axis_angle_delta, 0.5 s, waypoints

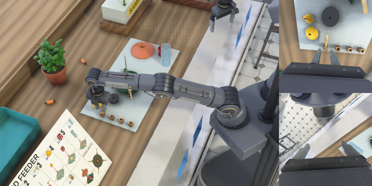R 377 7 1268, 0 0 -100, 0 100 0, 110. L 393 701 1061, 0 0 -100, -81 -59 0, 30. Base. Camera -742 1033 2536, 58 -28 -77, -50 -87 -6

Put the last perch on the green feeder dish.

right position: 0.0 0.0 0.0; rotation: 0.95 -0.32 0.00 0.1
left position: 0.1 -0.1 -2.6
base: 0.0 0.0 0.0
